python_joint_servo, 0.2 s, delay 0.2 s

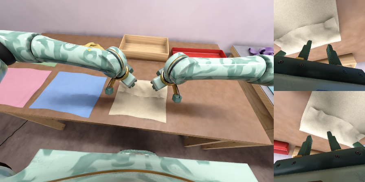R joints 92 35 -94 124 85 -98 88, 469 -88 81, 40 10 -91, -53 84 -14, 45. L joints 102 31 -103 120 84 -83 79, 479 63 81, 38 -15 -91, 64 76 13, 45. Torso joints 259. Base. Camera 169 4 479, 54 3 -84, 6 -100 0
right.servo_j([1.608, 0.607, -1.636, 2.171, 1.487, -1.710, 1.544])
right.gripper.move(0.045)
left.servo_j([1.774, 0.536, -1.806, 2.097, 1.469, -1.457, 1.375])
left.gripper.move(0.045)
torso.move(0.259)
base.move(0.000, 0.000, 0.000)

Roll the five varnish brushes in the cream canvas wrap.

right.servo_j([1.631, 0.595, -1.605, 2.068, 1.649, -1.675, 1.168])
right.gripper.move(0.056)
left.servo_j([1.794, 0.506, -1.780, 1.982, 1.657, -1.439, 0.979])
left.gripper.move(0.056)
